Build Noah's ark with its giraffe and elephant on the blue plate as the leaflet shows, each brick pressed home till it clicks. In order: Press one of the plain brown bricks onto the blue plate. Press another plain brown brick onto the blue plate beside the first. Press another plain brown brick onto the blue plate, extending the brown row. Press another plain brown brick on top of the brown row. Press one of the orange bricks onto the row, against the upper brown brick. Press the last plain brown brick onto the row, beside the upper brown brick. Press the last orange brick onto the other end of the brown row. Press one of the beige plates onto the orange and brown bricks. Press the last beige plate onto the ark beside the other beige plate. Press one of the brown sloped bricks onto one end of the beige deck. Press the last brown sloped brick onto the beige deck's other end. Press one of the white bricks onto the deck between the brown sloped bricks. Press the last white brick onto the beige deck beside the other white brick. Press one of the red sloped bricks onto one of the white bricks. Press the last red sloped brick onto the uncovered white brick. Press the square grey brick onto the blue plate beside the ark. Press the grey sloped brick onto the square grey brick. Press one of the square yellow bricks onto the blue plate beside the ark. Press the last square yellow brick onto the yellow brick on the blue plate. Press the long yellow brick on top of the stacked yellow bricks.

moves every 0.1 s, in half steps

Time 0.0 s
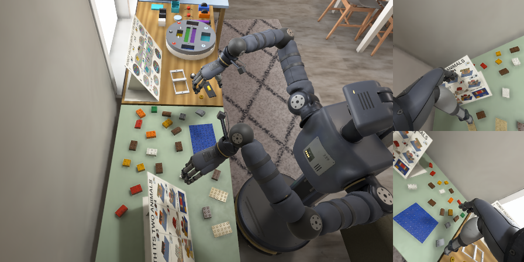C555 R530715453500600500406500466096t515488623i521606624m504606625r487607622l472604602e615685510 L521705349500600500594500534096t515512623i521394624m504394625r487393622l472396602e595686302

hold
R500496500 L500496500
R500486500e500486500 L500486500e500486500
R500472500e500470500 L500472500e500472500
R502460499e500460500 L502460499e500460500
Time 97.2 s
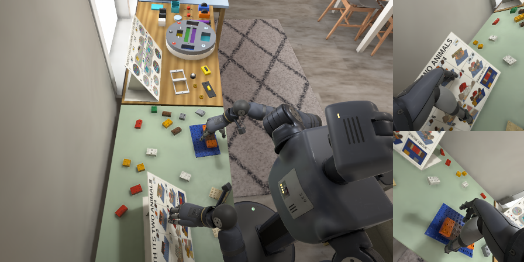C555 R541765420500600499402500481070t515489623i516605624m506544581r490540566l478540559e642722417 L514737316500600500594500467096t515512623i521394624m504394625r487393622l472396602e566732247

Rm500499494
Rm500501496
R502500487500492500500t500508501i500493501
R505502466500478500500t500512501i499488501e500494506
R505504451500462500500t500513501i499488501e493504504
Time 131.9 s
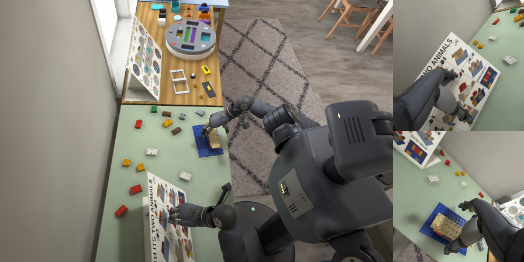C555 R544762424500600500402500479096t515488623i523606624m506606625r490540566l479539559e642726411 L514737316500600500594500467096t515512623i521394624m504394625r487393622l472396602e566732246

R497500500500502500500t500509501i500496501m500496500
R481502506500516500500t500517501i500488501m500488500
R465504512500532500500i500486501
R459504514498544501500t500513500i500488500m500488500
R465504512497552500500i501489500m500488500e464542476
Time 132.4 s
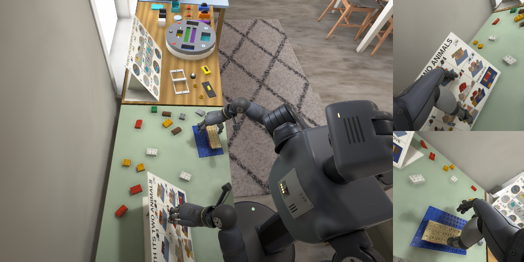C555 R537762427499600499400499504069t515507624i523590625m506592625r490540566l479539559e637732409 L514737316500600500594500467096t515512623i521394624m504394625r487393622l472396602e566732246

R468504509497556500500t500508500i500498500m500497500e471528488
R471504509500556500500t500518499i500492500m500493499r500501498l500500498e473518499
R469502510500556500500t500503500i500499500m500499500r500501500l500500501e468518506
R469504510498556501500t500508500i500493500m500493500r500500499l500500499e461520510
R468504509498556501500t500491501i501500500m500499501r500500501l500500501e455522515
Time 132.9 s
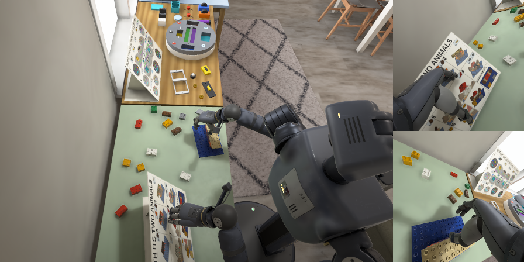C555 R530763429499600498413500549052t515517624i524584625m506585625r490541565l478539559e628738408 L514737316500600500594500467096t515512623i521394624m504394625r487393622l472396602e566732246

R469504510498558501500t500493500i500500499m500499500e448524513
R469504510500558500500i500502500e436532497
R469504510500556500500e429532495
R468504509498556501500e428528499
R469504510500556503500e423528490
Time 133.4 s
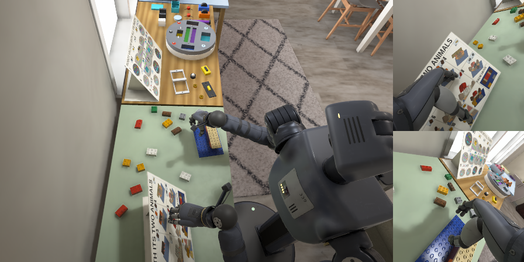C555 R521765432496600498454500589059t515510624i524584625m506584625r490540566l478539559e611746409 L514737316500600500594500467096t515512623i521394624m504394625r487393622l472396602e566732246

R469506510501556502500e418530475
R468506509500556500500e416526470
R470506508498556501500e413520469
R471506509498556501500e416514470
R471506509500556500500e417508471
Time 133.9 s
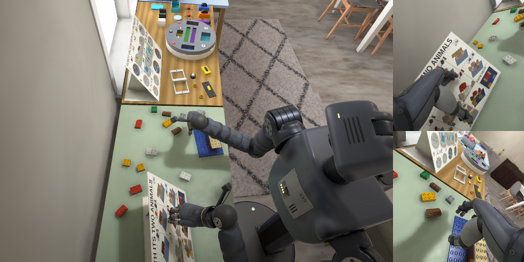C555 R512766435494600500505500600059t515510624i524584625m506584625r490540566l478539559e589752401 L514737316500600500594500467096t515512623i521394624m504394625r487393622l472396602e566732246

R468506509501556502500e416502472
R469506510501556502500e415500462
R469508510501556502500e409498441
R470508508501554502500e405490429
R470510508500554500500e406480436
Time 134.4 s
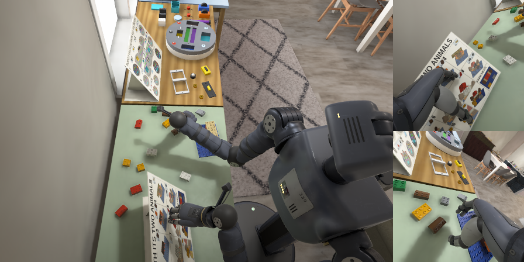C555 R505768437494600504550500587059t515510624i524584625m506584625r490540566l478539559e565751388 L514737316500600500594500467096t515512623i521394624m504394625r487393622l472396602e566732246

R467512510500554500500e408470455
R462516511501548502500e416464472
R467518510501530502500e442472481
R475518508501512502500e468484491
R490512503
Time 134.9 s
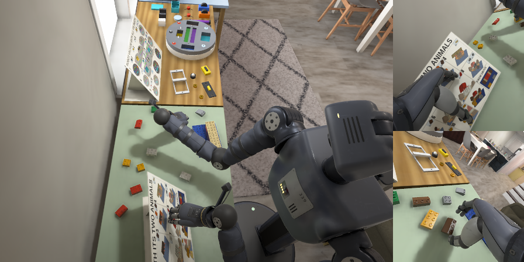C555 R496773440495600506576500565059t515510624i524584625m506584625r490540566l478539559e547744381 L514737316500600500594500467096t515512623i521394624m504394625r487393622l472396602e566732246

R498504501
hold
R500500500
R500502500
R501514502499502498500
R503526503
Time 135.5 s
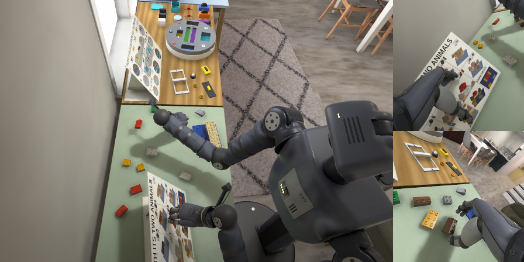C555 R496774440495600506576500565059t515510624i524584625m506584625r490540566l478539559e547744381 L514737316500600500594500467096t515512623i521394624m504394625r487393622l472396602e566732247

R500532503500502500500
R500536500
R502530499
R502520499t500505500i500496500m500496500
R500512500t500506500i500495500m500495500
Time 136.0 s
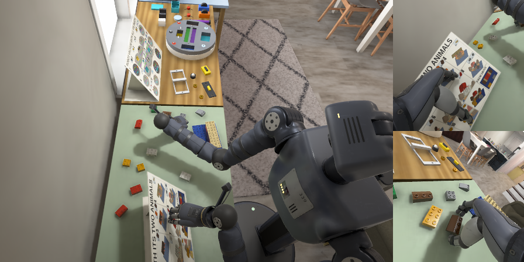C555 R496782440495600506577500564057t515511624i524583626m506583625r490540566l478539559e548745380 L514737316500600500594500467096t515512623i521394624m504394625r487393622l472396602e566732247

Rt500506500i500495500m500495500
R500502500t500505500i500495500m500495500
Ri500495500m500495500
Rt500503500i500495500m500495500
Rt500501500i500499500m500499500
Rt500508499i500497499m500497499r500500499l501500499
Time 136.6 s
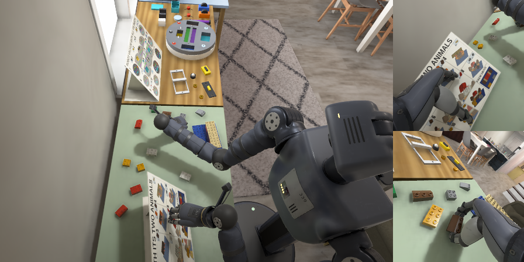C555 R496783440495600506577500564045t515516624i524576626m506576626r490540566l478539559e548745380 L514737316500600500594500467096t515512623i521394624m504394625r487393622l472396602e566732247

Rt501516498i499494499m500494498r500500497l501500497
Rt501520496i499492498m500492497
Ri499492499r500500497
R503496500t501519496i499490498m500490497r500500497l501500498
R510476502500498500500l501501498
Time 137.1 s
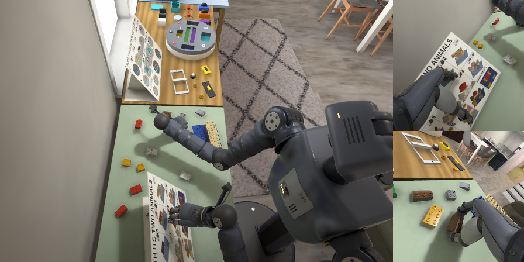C555 R496783440495600506577500564042t515519624i524576625m506576625r491540562l479539556e548745380 L514737316500600500594500467096t515512623i521394624m504394625r487393622l472396602e566732247

R520456504500494500500r499500497l500501498
R528456505500474500500i499490499m499490498r499500497l500500498
R531468505500454500500
R530478504500446500500r500501497l500501498
R525482505500444500500
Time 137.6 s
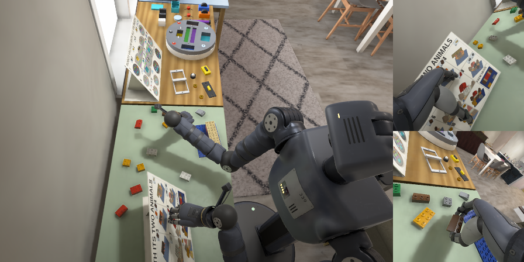C555 R503774441493600504556500583042t515518624i524576625m506576625r490540558l479540553e559750381 L514737316500600500594500467096t515512623i521394624m504394625r487393622l472396602e566732247

R524486503500444500500e574520521
R524488503502444499500r500501499l500501499
R525488505500444500500
R525488505500446500500
R526488506500446500500r500502499
